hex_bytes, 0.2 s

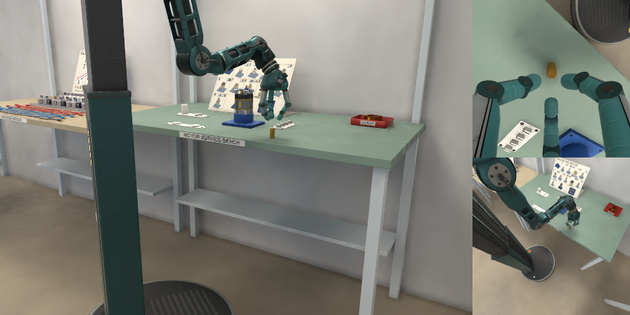R 132 234 1420, -1 100 0, -92 -1 40, 29, tips 0 -23 153, 20 11 153, -20 11 153. Base. Camera 1166, 0 26 96, 100 0 0

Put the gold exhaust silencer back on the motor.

8037FC80F800800800CD4800800800800800800800800800800800800
